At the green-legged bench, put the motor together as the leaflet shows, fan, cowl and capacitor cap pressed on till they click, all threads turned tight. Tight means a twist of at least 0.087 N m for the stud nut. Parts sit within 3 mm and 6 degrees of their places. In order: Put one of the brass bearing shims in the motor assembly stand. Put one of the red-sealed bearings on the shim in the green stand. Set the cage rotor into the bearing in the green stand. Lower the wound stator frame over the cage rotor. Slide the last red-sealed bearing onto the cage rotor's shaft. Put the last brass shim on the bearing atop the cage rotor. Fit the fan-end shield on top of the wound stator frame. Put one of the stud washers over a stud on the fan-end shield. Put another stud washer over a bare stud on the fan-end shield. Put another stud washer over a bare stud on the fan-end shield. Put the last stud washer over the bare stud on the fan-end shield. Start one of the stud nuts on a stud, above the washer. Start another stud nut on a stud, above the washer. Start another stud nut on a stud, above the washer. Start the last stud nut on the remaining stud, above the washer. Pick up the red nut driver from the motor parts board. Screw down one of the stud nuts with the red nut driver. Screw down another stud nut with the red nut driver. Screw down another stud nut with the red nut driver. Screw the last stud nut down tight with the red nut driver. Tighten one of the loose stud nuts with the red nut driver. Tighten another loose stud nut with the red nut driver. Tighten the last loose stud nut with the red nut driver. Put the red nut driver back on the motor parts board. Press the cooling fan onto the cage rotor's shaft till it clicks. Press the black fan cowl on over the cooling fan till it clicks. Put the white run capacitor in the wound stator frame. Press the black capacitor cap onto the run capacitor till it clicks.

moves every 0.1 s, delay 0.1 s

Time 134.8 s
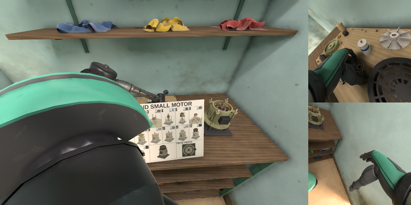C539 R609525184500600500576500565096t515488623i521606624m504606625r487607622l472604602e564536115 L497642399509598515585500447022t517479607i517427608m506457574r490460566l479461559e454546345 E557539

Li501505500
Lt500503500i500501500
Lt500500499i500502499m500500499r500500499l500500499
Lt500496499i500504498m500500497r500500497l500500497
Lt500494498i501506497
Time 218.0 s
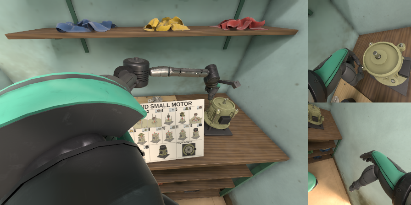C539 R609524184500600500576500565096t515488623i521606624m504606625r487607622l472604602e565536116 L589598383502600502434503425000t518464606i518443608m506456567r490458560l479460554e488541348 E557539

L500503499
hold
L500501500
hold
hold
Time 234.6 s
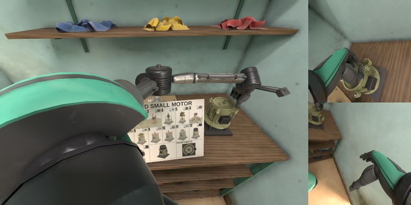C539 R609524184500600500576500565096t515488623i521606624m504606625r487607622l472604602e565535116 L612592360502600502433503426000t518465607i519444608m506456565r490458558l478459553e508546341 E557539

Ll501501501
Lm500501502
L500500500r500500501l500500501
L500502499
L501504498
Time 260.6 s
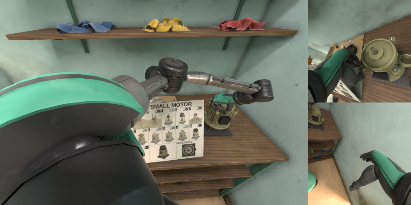C539 R609525184500600500576500565096t515488623i521606624m504606625r487607622l472604602e564536115 L588598358499600503554503416005t517468606i518438608m507457574r490460566l478460558e518538336 E557539

L500490500
L500492500l500501501
hold
hold
hold
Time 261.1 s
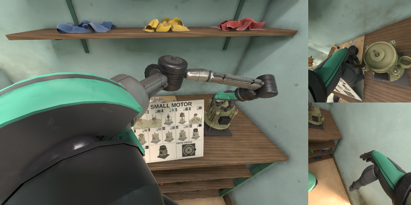C539 R609525184500600500576500565096t515488623i521606624m504606625r487607622l472604602e564536115 L588594358499600502554503416005t517468606i518438608m507457574r490459566l479461560e518537336 E557539

L496493504
L492486508
L487476513500499500500
L482472516e482484511
L473474523e474477513
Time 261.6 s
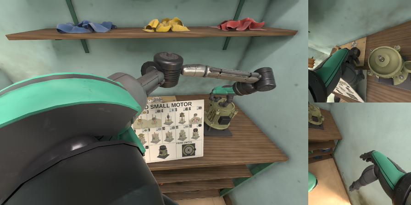C539 R609525184500600500576500565096t515488623i521606624m504606625r487607622l472604602e564536115 L584588361499600503555503416005t517468606i518438608m507457574r490459566l478461560e515535338 E557539

L464482528500499501500e465484516
L457493530499498501500e460492516
L452510529499497502500e458503515
L450519526499497502500e459507512
L451520522499496502500e460506509
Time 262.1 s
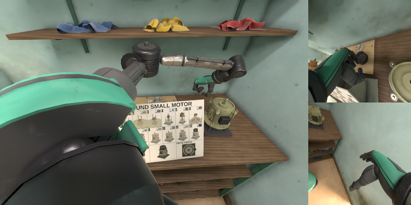C539 R609525184500600500576500565096t515488623i521606624m504606625r487607622l472604602e564536115 L564584375497600502557503418005t517468606i518438608m507457574r490459566l478461560e498529346 E557539

L451523518498495503500
L451523516498495503500
L450523515498494503500
L449524514498494503500
L448523513498493503500
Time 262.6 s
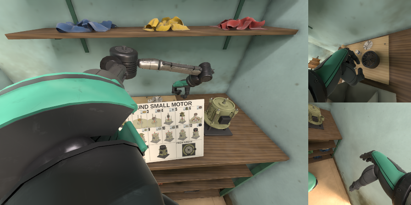C539 R609524184500600500576500565096t515488623i521606624m504606625r487607622l472604602e565536116 L538595384493600498564503423005t517468606i518438608m507457574r490459566l478461560e477532349 E557539

L448524513498494503500
L449524513498494503500
L449524512498494503500
L450523512498493503500
L449523512498493503500
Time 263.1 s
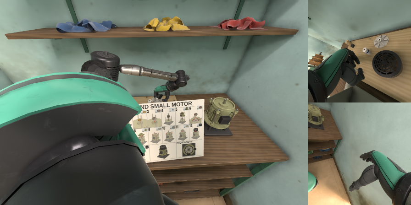C539 R609524184500600500576500565096t515488623i521606624m504606625r487607622l472604602e565536115 L512608390489599494572504430005t517468606i518438608m507457574r490459566l478461560e460536348 E557539

L449523512497494503500
L448524510497494503500
L448524508497494502500
L448524506498494502500
L449524503498494502500
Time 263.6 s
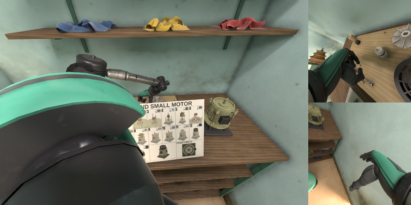C539 R609524184500600500576500565096t515488623i521606624m504606625r487607622l472604602e565536115 L485620395486598487579504438005t517468606i518438608m507457574r490459566l478461560e448538344 E557539

L451523499498494503500
L456520495498494502500
L461518492498495502500
L468515490498496501500
L475512490498497501500
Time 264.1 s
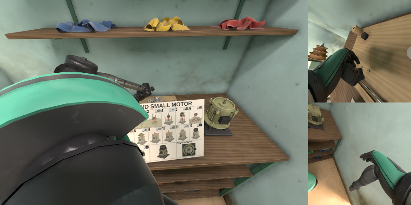C539 R609524184500600500576500565096t515488623i521606624m504606625r487607622l472604602e565536115 L463631393483597482584505446005t517468606i518438608m507457574r490459566l478461560e440538340 E557539

L482508491499497501500
L487506492
L491504495
L494503497499499500500
L497501498
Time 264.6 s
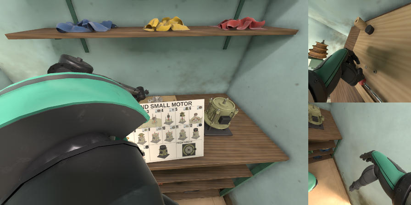C539 R609524184500600500576500565096t515488623i521606624m504606625r487607622l472604602e565536116 L455634389483597481586505449005t517468606i518438608m507457574r490459566l478461560e437537338 E557539

hold
hold
hold
L501505502
L501511503501501501500
L501515502
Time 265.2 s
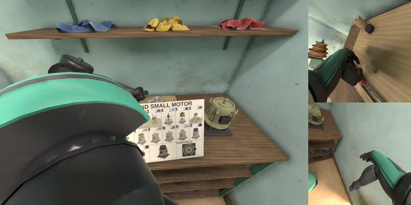C539 R609524184500600500576500565096t515488623i521606624m504606625r487607622l472604602e565536116 L454636389483596480586504450005t517468606i518438608m507457574r490459566l478461560e437537338 E557539

L501514501
L501511500
L500507500
L500504500
L500503500
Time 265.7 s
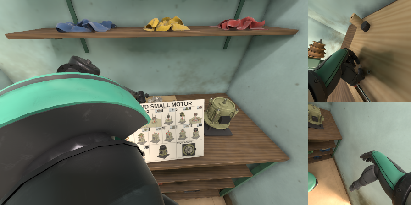C539 R609524184500600500576500565096t515488623i521606624m504606625r487607622l472604602e565536115 L455641390482596481586506449005t517468606i518438608m507457574r490459566l478461560e441539340 E557539

hold
Lt501500500
Lt501500501
hold
Lt500498501i500503500
L500501500t501496500i501505500
hold
Li501505500
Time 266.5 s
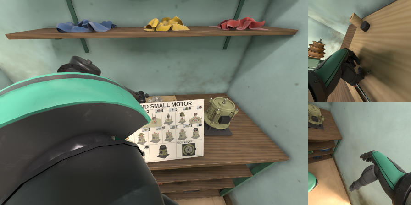C539 R609524184500600500576500565096t515488623i521606624m504606625r487607622l472604602e564536116 L455642390482597481586506449003t517467606i518440608m507457574r490459566l478461560e441539341 E557539

Lt500498500i500505500
Lt500502500i499500500
Lt500499499i500502499m500500499r500500498l500500499
L501501499t501498498i501502498m500500497r500500497l501500497
Li501504499
L500500500m500500497r500500497l501499497
L500500500t500498499m500500497r500500497l501500497
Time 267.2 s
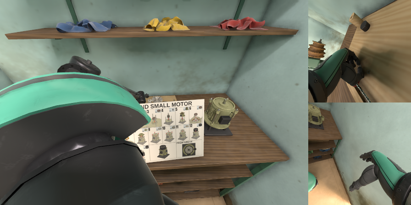C539 R609524184500600500576500565096t515488623i521606624m504606625r487607622l472604602e565536116 L455642390482597481586506449000t518465606i519444607m507457572r490460564l479461557e441539340 E557539

Lt500498500m500500497
Lm500500497r500500497l500500498
Lt500500501
Lt500501501i500498501m499500500r500499500l500499501
Lt500504501i499495501m500500504r500500502l500500503
Lt499505501i498492501m500500506
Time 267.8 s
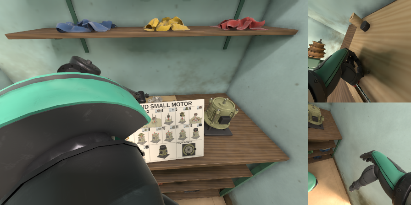C539 R609524184500600500576500565096t515488623i521606624m504606625r487607622l472604602e565536116 L455642390482596481586506449000t518462605i519447607m507457568r490460560l479460554e441539340 E557539

Lt500506502m500500506r500499504
Lt499505502m500500502r500499503l500500502
Lm500500501r500500502
Lr500500502l500500502
L500500500t500502501r500501501
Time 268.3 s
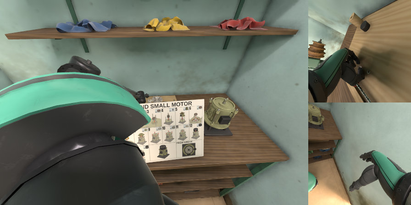C539 R609524184500600500576500565096t515488623i521606624m504606625r487607622l472604602e565536116 L455642390482597481586506449005t517468606i518439608m507457574r490459565l478461558e441539340 E557539

L500496500500500499500r500501501
L500492500501499498500
L500488500504498497500t500499500
L501486499507498495500
L502488499509498494500
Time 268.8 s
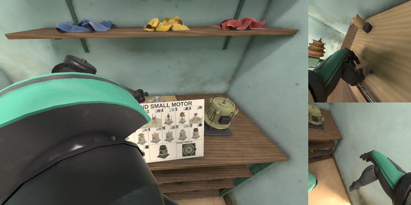C539 R609524184500600500576500565096t515488623i521606624m504606625r487607622l472604602e565536115 L455638390485598484587505450006t517469607i518439608m507457574r490460566l478461559e439538339 E557539

L502492499510498493500
L502495499510497493500
L501496499509497493500
L501498500506498496500
L500499500
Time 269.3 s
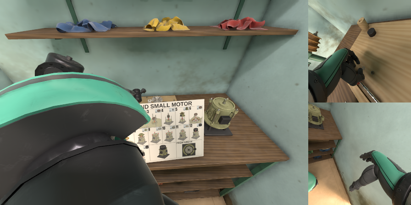C539 R609524184500600500576500565096t515488623i521606624m504606625r487607622l472604602e565536116 L456635390497600500589502455006t517468607i518439608m507457574r490460566l478461559e431535334 E557539

hold
hold
L498506499497498502500
L497511499495496503500
L498515499496496503500
L499514500497498502500
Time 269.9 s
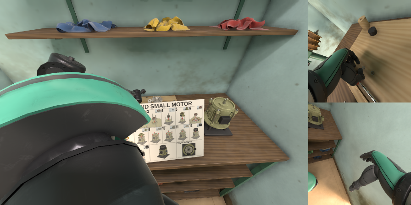C539 R609524184500600500576500565096t515488623i521606624m504606625r487607622l472604602e565536116 L456637390496600497590503457006t517468607i518439608m507457574r490460566l478461559e433535335 E557539

L499512500
L499507500
L499504499
L500502500
L500502500
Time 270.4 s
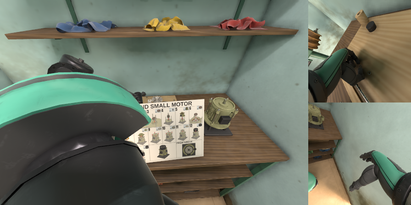C539 R609524184500600500576500565096t515488623i521606624m504606625r487607622l472604602e565536116 L455642390494600495591503459005t517468606i518439608m507457574r490460566l478461559e437537338 E557539

hold
Lt500499500
hold
Lt500498500i500502500
L500501500t500496500i500504500
hold
Lt500496500i500504500
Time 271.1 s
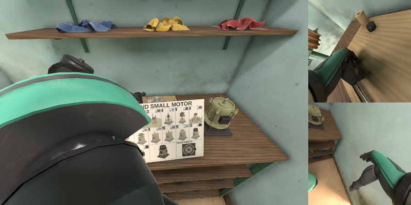C539 R609524184500600500576500565096t515488623i521606624m504606625r487607622l472604602e564536116 L455642390494600495591503459002t517466606i518440607m507457574r490460566l478461559e437537338 E557539

Li500504500
Li500504500
Lt500503500i500500501
Lt501500499i501502499m500500499r500500499
Lt501498498i501503498m500500497r500500497l501500497
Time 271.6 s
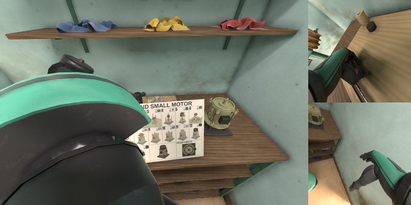C539 R609524184500600500576500565096t515488623i521606624m504606625r487607622l472604602e565536116 L455642390494600495591504459000t517465606i518443608m507457574r490460566l478461559e437537338 E557539

Li501504498
Lt500497499m500500497r500500497
Lm500500497r500500497l500500498
Lm500500497l500500498
Lt500498499i500503499
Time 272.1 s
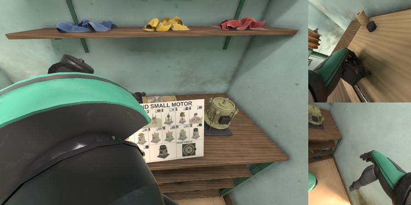C539 R609524184500600500576500565096t515488623i521606624m504606625r487607622l472604602e565536116 L455642390494600495591504459000t518464606i519443607m507457569r490460561l479460556e437537338 E557539

Lt500499500i500501500m500500501r500500501l500500501
Lt500501500i500499500m500500502
Lt500502500
Lt500503500i500498500
Li500498500
